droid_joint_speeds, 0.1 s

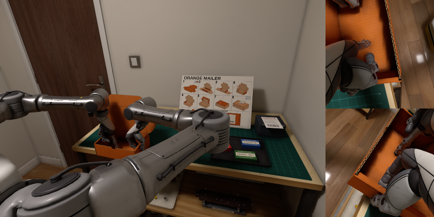R joints 75 48 -73 105 90 -65 -16, 608 -89 882, -1 -27 -96, 7 96 -27, 4, tips 16 36 134, 19 55 131, 6 57 131, -11 59 129. L joints 80 43 -75 100 88 -87 4, 603 134 906, -22 59 -77, -28 72 63, 0, tips 29 -90 91, 29 -155 105, 6 -43 69, -9 -39 63. Torso joints 664. Base. Camera -42 -444 1419, 86 30 -41, 29 -95 -7

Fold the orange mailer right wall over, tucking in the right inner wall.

[0.00, 0.00, 0.00, 0.00, 0.00, 0.00, 0.00, 1.00, 0.000, 0.000, 0.000, 0.000, 0.000, 0.000, 0.000, 0.000, 0.000, 0.000, 0.000, 0.000, 0.00, 0.00, 0.00, 0.00, 0.00, 0.00, 0.00, 1.00, 0.000, 0.000, 0.000, 0.000, 0.000, 0.000, 0.000, 0.000, 0.000, 0.000, 0.000, 0.000, 0.000, 0.000, 0.000, 0.00]
